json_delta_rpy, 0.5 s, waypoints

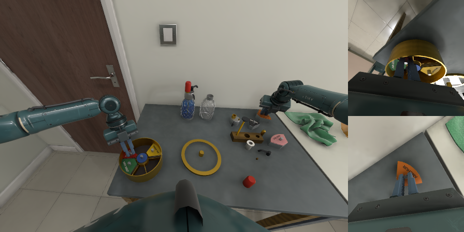R 665 -457 761, 35 -12 -93, -33 -95 0, 10. L 366 206 763, -30 -22 -93, 59 -81 0, 10. Base. Camera 112 6 1205, 74 6 -67, 8 -100 0

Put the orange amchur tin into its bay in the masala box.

{"right": {"position": {"x": -3.4, "y": 22.4, "z": 51.0}, "rotation": {"roll": 0.0, "pitch": -0.1, "yaw": 0.5}, "grip": 0.00}, "left": {"position": {"x": 1.6, "y": 3.6, "z": 20.2}, "rotation": {"roll": 0.0, "pitch": 0.0, "yaw": 0.4}, "grip": 0.21}, "base": {"forward": -0.6, "left": -0.2, "turn_left": 0.0}}
